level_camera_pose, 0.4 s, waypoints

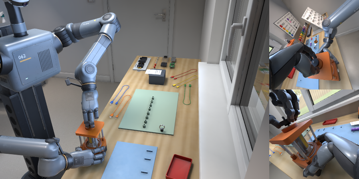R -219 741 760, 10 50 86, 99 1 -12, 96, tips 17 -14 121, 29 101 124, 6 100 124, -17 98 121. L -215 603 789, -1 100 1, -22 -2 98, 31, tips 17 -23 123, 26 -70 124, 6 -71 124, -14 -43 56. Base. Camera 797, -2 49 87, 100 3 0
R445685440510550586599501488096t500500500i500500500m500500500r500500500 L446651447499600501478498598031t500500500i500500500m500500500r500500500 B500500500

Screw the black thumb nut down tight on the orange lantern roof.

R445685440510550586599501488079t500536504i499479502m500491501r500497501 L446650447499600500413499550030i500501500
